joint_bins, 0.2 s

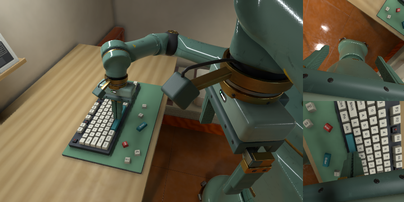R joints 111 48 -76 101 -124 113 -57, 602 -216 59, 6 16 -99, 96 -30 1, 2. L joints 158 25 -83 104 -91 129 -140, 411 76 292, 0 0 -100, 0 -100 0, 110. Torso joints 85. Base. Camera 533 227 537, -8 -72 -69, -100 8 3

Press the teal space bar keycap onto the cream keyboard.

126 128 128 129 128 126 129 14 128 128 128 128 128 128 128 255 128 128 128 128
